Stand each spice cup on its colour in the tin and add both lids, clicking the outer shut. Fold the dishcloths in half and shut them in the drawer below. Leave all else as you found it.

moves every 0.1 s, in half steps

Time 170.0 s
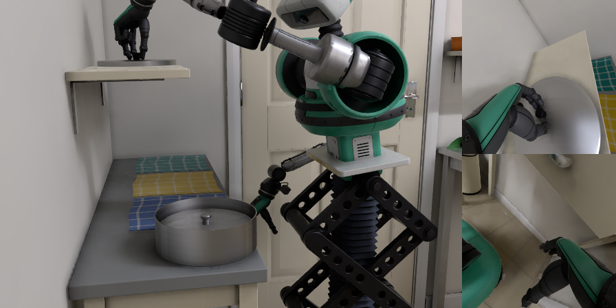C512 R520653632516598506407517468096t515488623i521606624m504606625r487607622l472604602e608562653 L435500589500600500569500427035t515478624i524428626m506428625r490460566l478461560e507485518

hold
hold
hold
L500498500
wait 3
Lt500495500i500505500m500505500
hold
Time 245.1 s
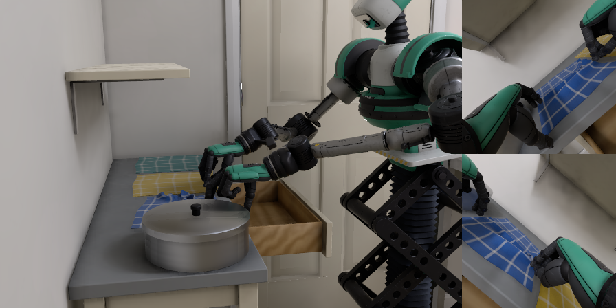C512 R482588569458589485416455470000t516547620i526552626m505543622r490542560l478541554e558568662 L493588521454589500589546499069t512507623i522422627m503422627r490460566l479461560e607535476

Lt499508498i500504500m500505500
Lt499507498i500505500m500505500
Rt497495501 Lt499507498i500505500m500506500
Lt499507498i500505500m500505500
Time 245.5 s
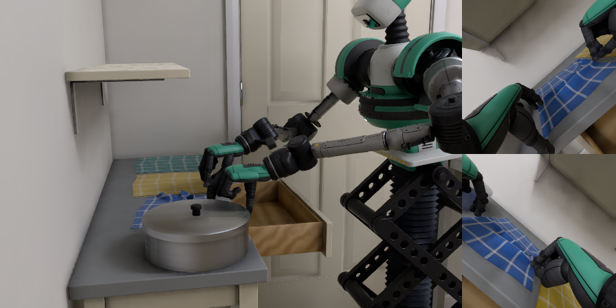C512 R482588569458589485416455470000t516546620i526551626m504543622r490542560l478541554e558568662 L493588521454589500589546499073t511516621i522427627m503429627r490460566l479461560e607535476

Rm499506503 Lt499507497i499505500m500506499
Rt497495501 Lt499506497i499505500m500506499
Lt500504498i499505500m500506499
Rt498486502i502507501m499505501 Li500506499m501506499
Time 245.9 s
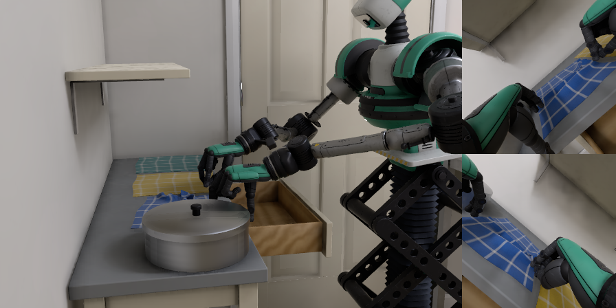C512 R482588569458589485416455470000t515543620i526551626m504548625r490542560l478541554e558568662 L493588521454589500589546499073t510523618i521434627m503436626r490460566l479461560e607535476

Rt498484502i502506502m499505501 Li500507499m501505499
Rt498482503m499504501 Lt500499500i500506499
Rt497480502i501505501m500504500
Rt497480501i500505501m500504500 Lt500499501
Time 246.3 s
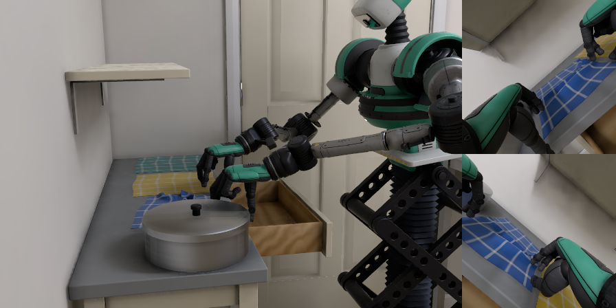C512 R482588569458589485416455470020t511520623i527558628m503553625r490542560l478541554e558568662 L493588521454589500589546499067t510522618i521440626m504440626r490460566l479461560e607535476

Rt498484501i500505501m500504500 Lt500498502
Rt499489501i500504501m500504500 Lt500499501
Rt499491500i500504500m501504500 Lt500503499
Rt499492500i499504501
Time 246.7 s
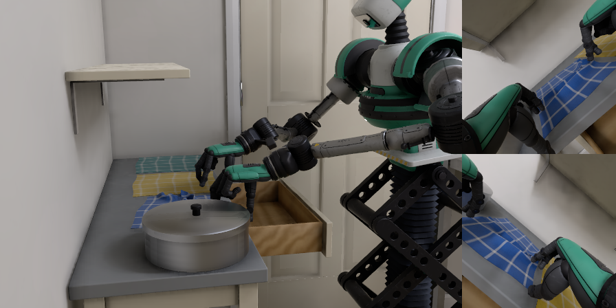C512 R482588569458589485416455470040t510505624i527562628m503558625r490542560l478541554e558568662 L493588521454589500589546499064t510520620i521441626m504440626r490460566l479461560e607535476

Rt499492500i499504500m501502500
Rt499493500i499504501
Rt499493499i499504500
Rt499492499i498503500
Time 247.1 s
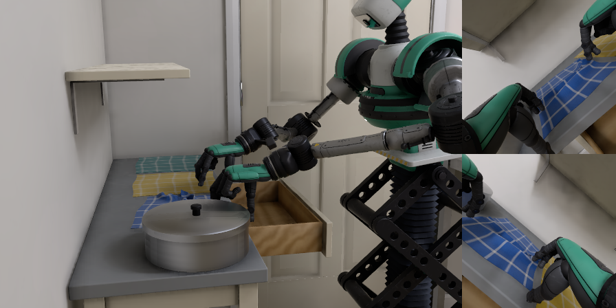C512 R482588569458589485416455470052t508496624i526567629m504559625r490542560l478541554e558568662 L493588521454589500589546499068t510523618i521441626m504440626r490460566l479461560e607535476

Rt499492498i498503500
Rt499492498i498500500
Rt499491497i498498499
Rt499492497i498498499
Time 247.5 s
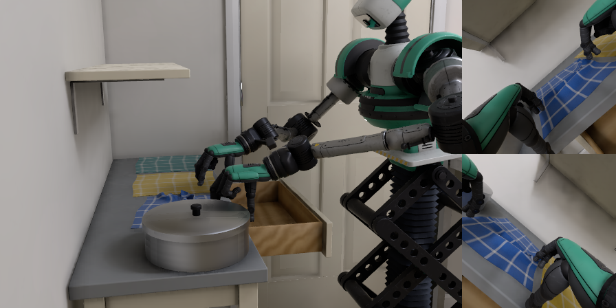C512 R482588569458589485416455470062t507486621i523568629m504559625r490542560l478541554e558568662 L493588521454589500589546499068t510523618i521441626m504440626r490460566l479461560e607535476

Rt499493497i498499499
Rt499495498i499497499
R504498500t500498499i499496499 L502500500
R508498500t500498499i500496499 L506500500
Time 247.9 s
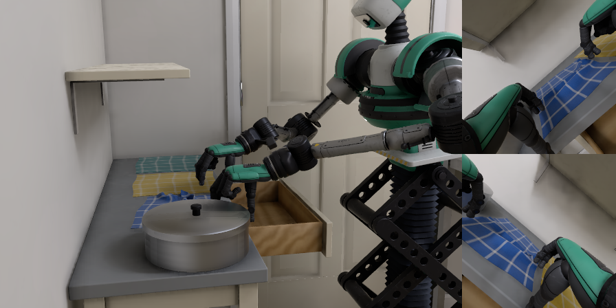C512 R482587569458589485416455470067t506479619i521564627m504559625r490542560l478541554e558568662 L493588521454589500589546499068t510523618i521441626m504440626r490460566l479461560e607535476

R510500500t500498499i500497499 L506502500
R512500499t500499500i500497499 L506504500
R510500500 L504504502502500498500
R506502500i500498499 L502504502
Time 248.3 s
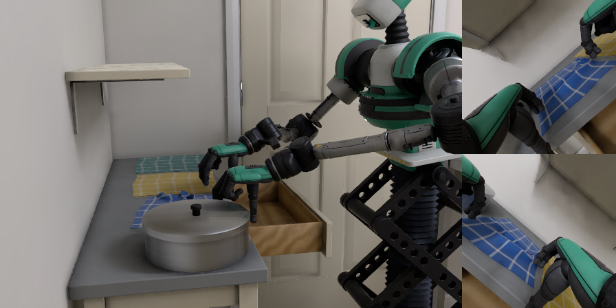C512 R484588569458589485416455470065t506480619i521560626m504559625r490542560l478541554e558569662 L495589521455589500589545500068t510524618i521441626m504440626r490460566l479461560e608535476

R504504500t499497498 L500506500500500500500e496496500
R502506500t499498499 L500510500
R500508500 L500508500
R500512500t500500501 L502508500
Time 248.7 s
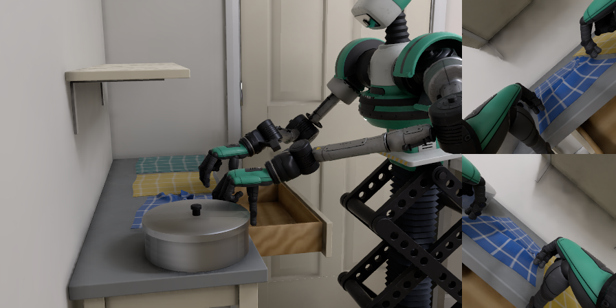C512 R485589569458589485416455470066t506479618i521559625m504559625r490542560l478541554e559569662 L494590521455589500589545500068t510524618i521441626m504440626r490460566l479461560e607535476

R502512500t500498499 L500506500
R502512500 L500506500
R500510500 L500506502
R500510500 L502506500
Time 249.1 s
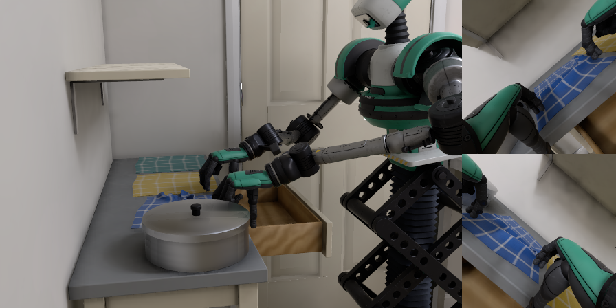C512 R485592569458589485416455470067t506477617i521559625m504559625r490542560l478541554e560570662 L494592521455589501589545500068t510524618i521441626m504440626r490460566l479461560e607536476

R500510500 L500506500
R500512500 L500506500
R500512500 L500506500
R500512500 L500506500
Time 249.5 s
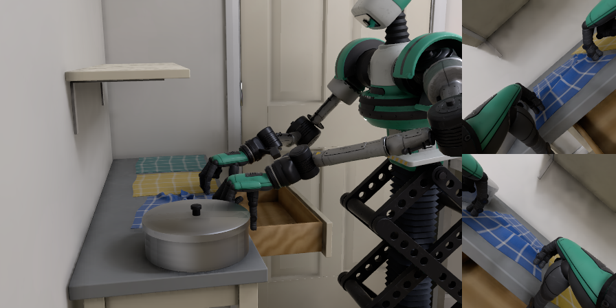C512 R485594569458589485416455470067t506477617i521559625m504559625r490542560l478541554e560570662 L494593521455589500589545500068t510524618i521441626m504440626r490460566l479461560e607536477

hold
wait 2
R502500500 L502500500
R500502500 L502502500
R500504500
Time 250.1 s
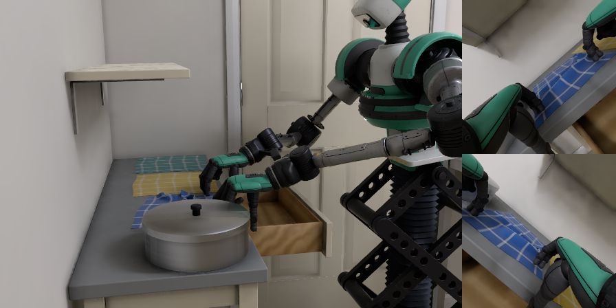C512 R485595569458589485416455470067t506477617i521559625m504559625r490542560l478541554e561571662 L495594521455589500589545500068t510524618i521441626m504440626r490460566l479461560e607537477

L500502500
R502504500 L500504500
L500504500
R500504500 L500504500
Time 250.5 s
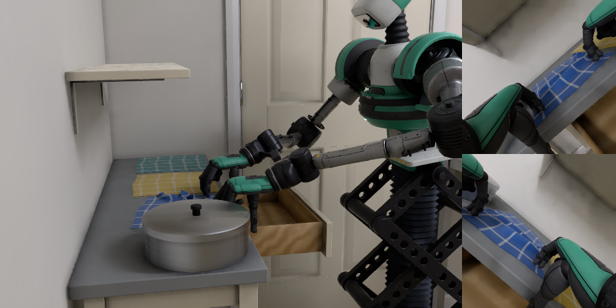C512 R485596569458589485416455470068t506477617i521559625m504560625r490542560l478541554e561571662 L495595521455589500589545500068t510524618i521441626m504440626r490460566l479461560e607537477

R500504500
L500504500
R500504500
hold
R500504500500500500500
hold
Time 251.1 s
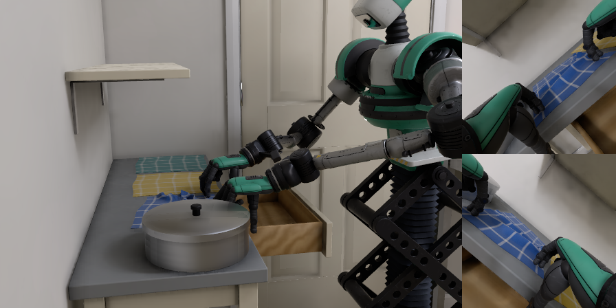C512 R485596569457589484416454470068t506477617i521559625m504560625r490542560l478541554e561571662 L495595521455589500589545500068t510524618i521441626m504440625r490460566l479461560e607537477

hold
hold
R504504502500500502500 L504504502500500502500
R508504502 L508504502
R514504503498500504500 L512504503500500504500
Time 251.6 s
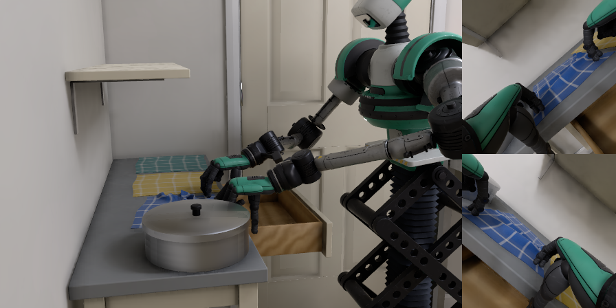C512 R486596569456588484417453470069t506477617i521560625m504562626r490542560l478541554e562572663 L495595521453588500588547500069t510524618i521440626m504438626r490460566l479461560e608538477

R518504503498500506500 L514506503500500506500
R520504503498500508500 L516506503500500508500
R520504503496500506500 L516504503500500508500m500503499
R520504503496500506500 L516504503500500506500
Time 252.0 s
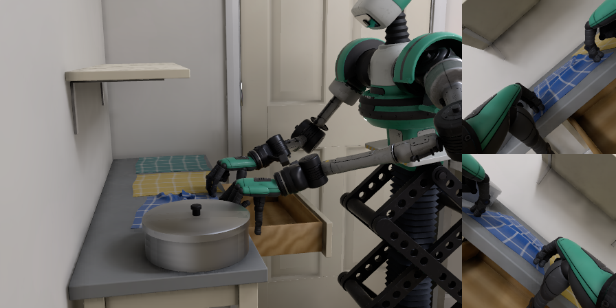C512 R489597570451585482420448471069t506477617i521560625m504562626r490542560l478541554e565574665 L498595522448585500585552500070t510524618i521440626m504438626r490460566l479461560e610539477

R518504505498500506500 L516504501500500506500
R518504505498500508500 L516504501500500508500
R518504503498500508500 L516506503500500508500
R520504503498500506500 L516504503500500508500
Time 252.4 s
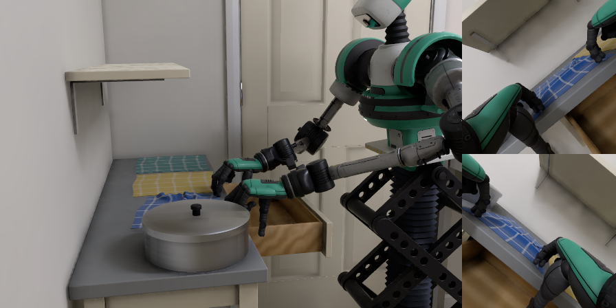C512 R493597570446582481423443472070t506477617i521560625m504563626r490542560l478541554e568575667 L501596522443582500582557500070t510524618i521439626m504437626r490460566l479461560e613540476

R520504503496500506500 L516504503500500506500
R520504503496500506500 L516504501500500506500
R518504503498500508500 L516504503500500508500
R518504503498500508500 L516504503500500508500
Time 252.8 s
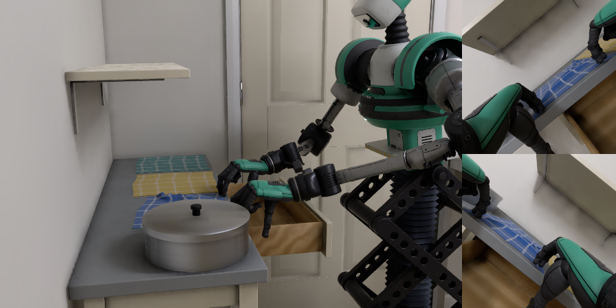C512 R496597571442579479426438473070t506477617i521561626m504562626r490542560l478541554e571577668 L503596523439579500579561500070t510524618i521440626m504437627r490460566l479461560e616540476

R518504503498500506500 L514504501500500506500
R516504503498500504500 L512504501500500506500
R512504503 L510504502
R506502502500500502500
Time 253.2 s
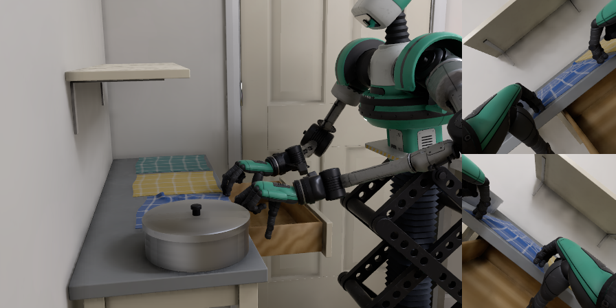C512 R499597571440577478428436474070t506477617i521561626m504562626r490542560l478541554e574578670 L505596523436577500577564500070t510524618i521440626m504436627r490460566l479461560e617541476

Li500501499
Li500500499
Li500501499
L502500500
R500496500500500498500 L500494500500500498500
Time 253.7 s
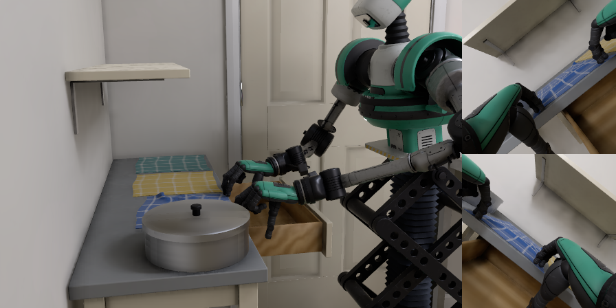C512 R499597571439576478428436474070t506477617i521561626m504562626r490542560l478541554e574578670 L505596523436577500577564500070t510524618i521440625m504437627r490460566l479461560e618541476

R500490500502500494500 L498488500500500494500
R498484500502500492500 L494482498500500490500i500500501
R492482498502500492500 L488480497499500488500
R480486497503500488500 L474484493499500484500
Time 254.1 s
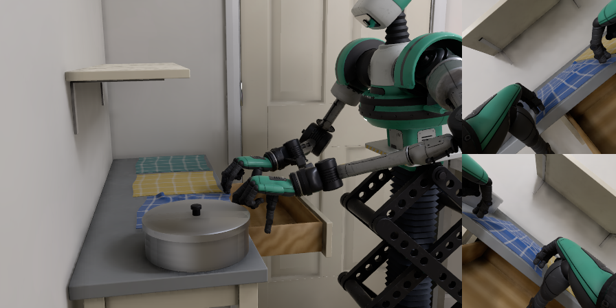C512 R498595571444580479425440473068t506477617i521559625m504560625r490542560l478541554e572577669 L504593523442581500581558500068t510524618i521440626m504440626r490460566l479461560e617538475

R470488495505500486500 L460490492499500480500
R464492494505500486500 L450492492499500478500
R468498493503500488500 L452496494501500480500
R476504497 L464502496
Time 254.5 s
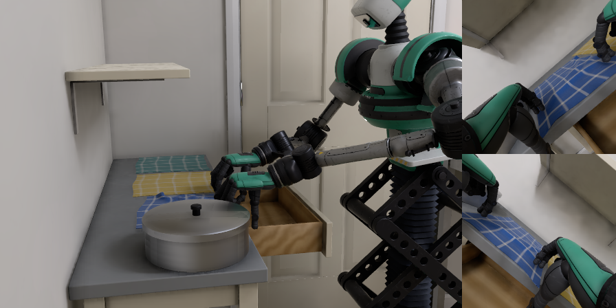C512 R492594570451585482420448471068t506477617i521559625m504560625r490542560l478541554e567575665 L495592521453588500588547500068t510524618i521441626m504440626r490460566l479461560e609537476

R486508499 L478508497500500496500
R494512500 L490510496
R498510500 L496508500
L498506500
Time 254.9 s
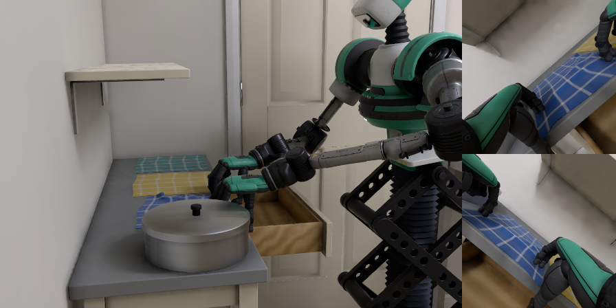C512 R490596570452586482419449471068t506477617i521559625m504560625r490542560l478541554e567575665 L492594521455589500589545500068t510524618i521441626m504440626r490460566l479461560e606539478

L498502500
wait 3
R500500500
R500502500t500501500 L502502500
R500504500 L502504500
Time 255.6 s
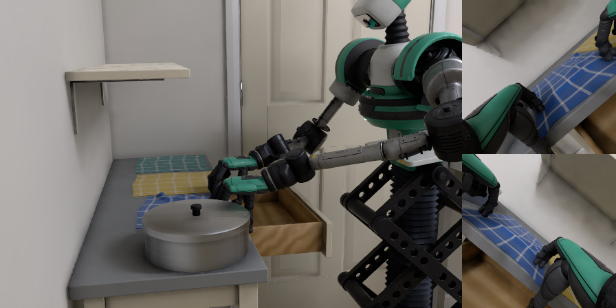C512 R490596570452586482419448471067t506477617i521559625m504559625r490542560l478541554e567575665 L492595521455589500589545500068t510524618i521441626m504440626r490460566l479461560e606539478

L500504500
R500504500t501502501 L500504500
Rt501503501 L500506500
R500504500t500502501
Rt500502501
R500504500 L502506500500500500500
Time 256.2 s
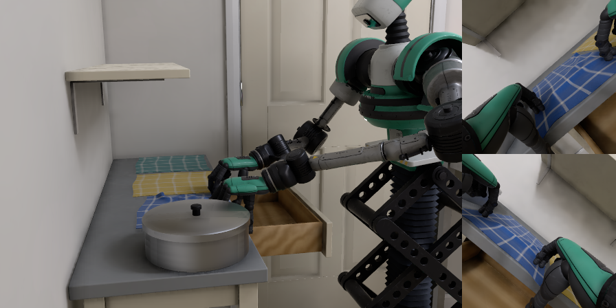C512 R490597570451586482419448471064t506481619i521559625m504560625r490542560l478541554e567575665 L492595521454589500589546500068t510524618i521441626m504440625r490460566l479461560e606539478

R502504500 L504506500
R506504500500500500500t500499500 L508506502500500502500
R508504502500500502500t500499500 L512506501500500504500
R510504502498500504500t500499500 L516506503500500506500
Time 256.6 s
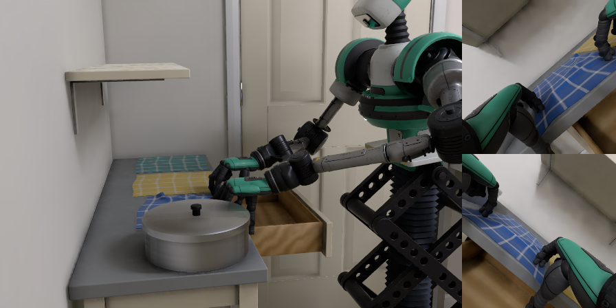C512 R491597570450585482420447471066t506480619i521560625m504563626r490542560l478541554e568575665 L493595521452588500588548500071t510524618i521439626m504437627r490460566l479461560e607540478

R512504501498500504500t500498499 L518506503500500506500i500501499
R512504501498500504500t500497498 L518504503500500506500
R512504501 L516504503500502504500
R512504501498500502500t500500501 L516504503500502504500
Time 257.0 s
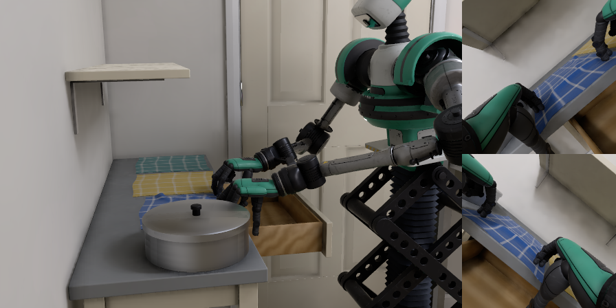C512 R493597570448583481422444472070t506477617i521560625m504563626r490542560l478541554e569576666 L496595521448585500585552499070t510524618i521439625m504437627r490460566l479461560e611541477

R512504501498500504500t500503502 L516504503500500506500
R512504501t500501501 L518506503502500506500
R512504501500500504500t499495498 L516504501502500506500t500499500
R512504501 L516504501500500506500
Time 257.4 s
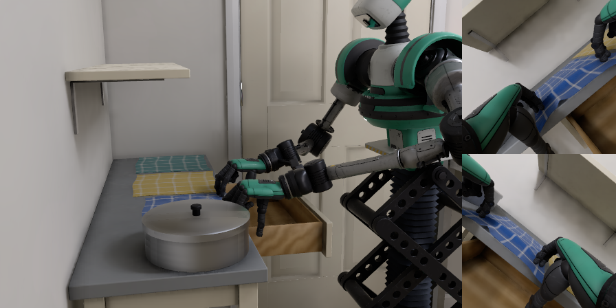C512 R495597571445581480424441473066t506481619i521561626m504563626r490542560l478541554e571577667 L499596522444583501583556500070t510523618i521439625m504436627r490460566l479461560e614541477

R512504501498500502500 L516504503500500506500t500499501
R512504501498500504500t500496498 L518504503500500504500t500498501
R512504501498500504500t500498499 L518504503500500504500
R512504501498500504500 L516506503500500506500t500502499
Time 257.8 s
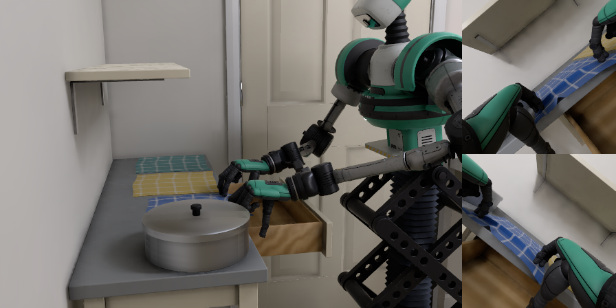C512 R496597571443579479425439473070t506477618i521561626m504563626r490542560l478541554e573578668 L502596522441581501581559499068t510521619i521439626m504437627r490460566l479461560e616542477

R512504501 L516506503500500506500t500501500
R512504501500500502500 L516504503500500506500
R512504501500500504500 L518504501500500506500t500501500
R512504501498500504500 L516504501500500504500t500502499
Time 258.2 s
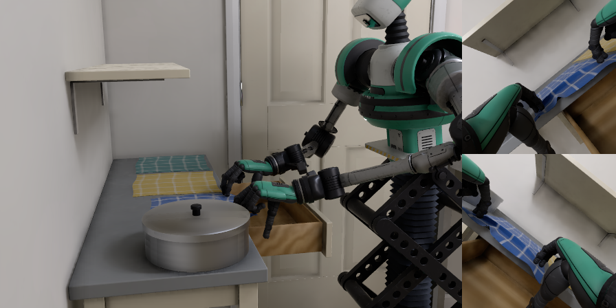C512 R498597571441578479427437474070t506477618i521561626m504563626r490542560l478541554e575579669 L505596523437578501578563500068t511521619i521438626m504436627r490460566l479461560e619542476

R510504502 L512504501500500504500
R508504502 L508504502
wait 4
Lt500497501
Lt501487505
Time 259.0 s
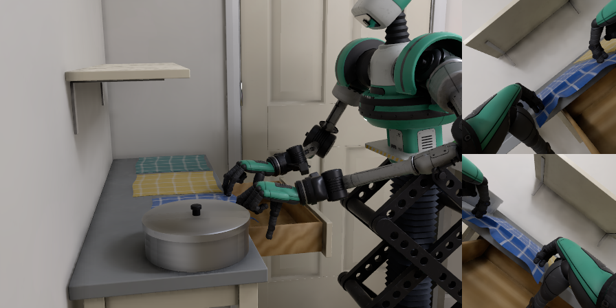C512 R499597571440577478428436475070t506477618i521562626m504563626r490542560l478541554e576579669 L506596523435576500576565500070t510522618i521438626m504437627r490460566l479461560e620542476

Lt502489504
Lt503483506
Lt502486504
Lt501483504
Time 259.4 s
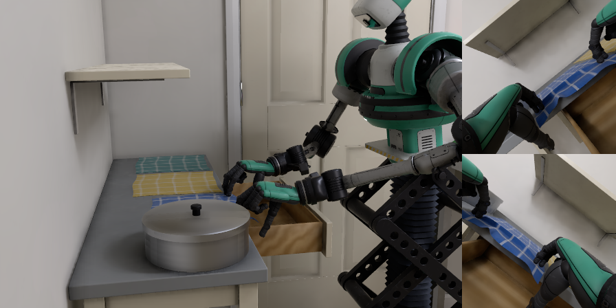C512 R499597571440577478428436475070t506477618i521562626m504563626r490542560l478541554e576579669 L506596523435576500576565500052t513505625i521438626m504437627r490460566l479461560e620542476

Lt501481503
Lt502481502
Lt502481501
Lt503481499
